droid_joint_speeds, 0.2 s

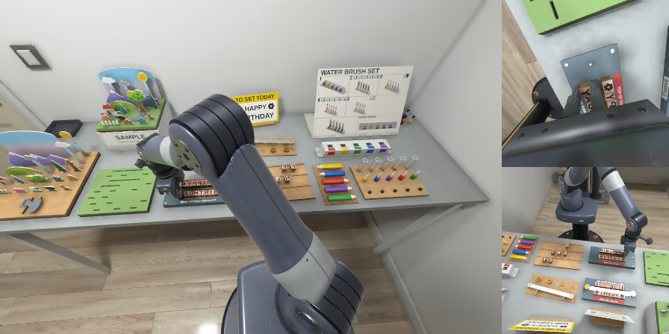R joints -47 49 73 0 58 137, 421 383 54, 0 0 -100, 100 -1 0, 19. Torso joints 486. Base. Camera 16 149 685, 62 -5 -78, -7 -100 0

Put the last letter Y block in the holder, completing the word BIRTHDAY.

[0.00, -0.01, 0.02, 0.00, -0.01, 0.00, 1.00, 0.000, 0.000, 0.000, 0.00]
